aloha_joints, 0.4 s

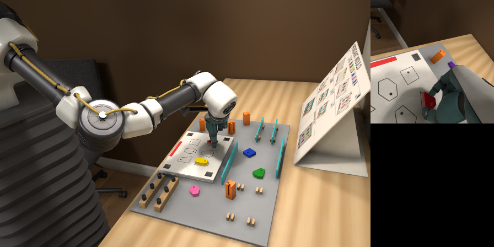R joints 9 49 82 79 -72 -57, 429 -459 44, 0 0 -100, 69 73 0, 11, tips 15 28 124, 15 64 125, 6 45 62, -10 43 56, -22 42 51. Torso joints 440. Base. Camera -175 -955 559, 61 62 -49, 67 -74 -10
[0.152, 0.864, 1.435, 1.373, -1.252, -0.986, 0.12, 0.015, 0.028, 0.124, 0.015, 0.064, 0.125, 0.006, 0.045, 0.062, -0.010, 0.043, 0.056, -0.022, 0.042, 0.051, 0.440, 0.000, 0.000, 0.000]

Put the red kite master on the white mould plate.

[0.159, 0.858, 1.422, 1.373, -1.258, -1.004, 0.00, 0.016, 0.042, 0.121, 0.017, 0.051, 0.121, 0.006, 0.045, 0.062, -0.010, 0.044, 0.056, -0.021, 0.042, 0.051, 0.440, 0.000, 0.000, 0.000]
